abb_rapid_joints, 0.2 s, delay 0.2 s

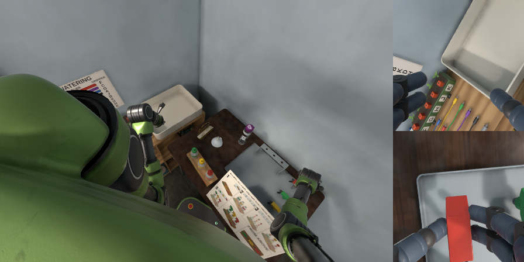R joints 17 16 58 -21 -36 -167, 568 -427 94, -8 -19 -98, -93 37 0, 17, tips 0 -17 144, 12 17 146, -12 17 146. L joints 41 -10 138 18 -106 46, 398 483 412, 46 63 -63, 14 -75 -65, 66, tips 0 42 145, 12 -41 147, -12 -41 146. Torso joints 803. Base. Camera 92 34 1043, 45 26 -86, 50 -87 0
T_ROB_R: MoveAbsJ [17.4,16.2,57.6,-20.5,-35.7,-167.3], vmax, fine, tool0;
T_ROB_R: g_MoveTo 16.7;
T_ROB_R: Set_thumb [0.0,-17.1,143.5];
T_ROB_R: Set_index [11.5,16.9,146.3];
T_ROB_R: Set_middle [-11.5,16.5,146.0];
T_ROB_L: MoveAbsJ [40.8,-9.8,137.6,17.7,-106.3,45.5], vmax, fine, tool0;
T_ROB_L: g_MoveTo 65.7;
T_ROB_L: Set_thumb [0.0,42.0,145.4];
T_ROB_L: Set_index [11.5,-40.7,146.5];
T_ROB_L: Set_middle [-11.5,-40.9,146.5];
Set_torso [802.8];
Set_base [0.0,0.0,0.0];

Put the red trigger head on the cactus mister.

T_ROB_R: MoveAbsJ [17.3,15.5,59.5,-20.1,-36.9,-167.9], vmax, fine, tool0;
T_ROB_R: g_MoveTo 2.1;
T_ROB_R: Set_thumb [0.0,5.6,132.2];
T_ROB_R: Set_index [11.5,-3.5,137.8];
T_ROB_R: Set_middle [-11.5,-3.0,137.5];
T_ROB_L: g_MoveTo 66.5;
T_ROB_L: Set_thumb [0.0,42.8,145.2];
T_ROB_L: Set_index [11.5,-40.4,146.5];
T_ROB_L: Set_middle [-11.5,-41.2,146.5];
Set_base [0.1,0.0,0.0];
